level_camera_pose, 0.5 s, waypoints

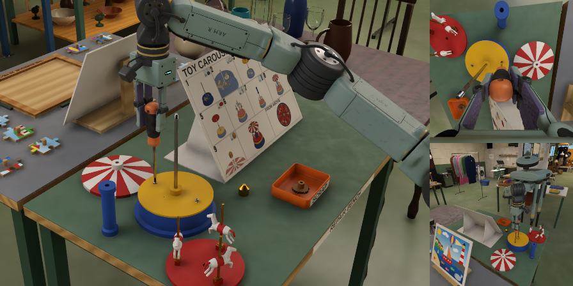R -107 611 1083, -1 100 -4, -77 2 64, 31. Base. Camera 835, 2 52 85, 100 -4 0
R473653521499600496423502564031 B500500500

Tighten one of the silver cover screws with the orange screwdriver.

R473653522497600499526501596023
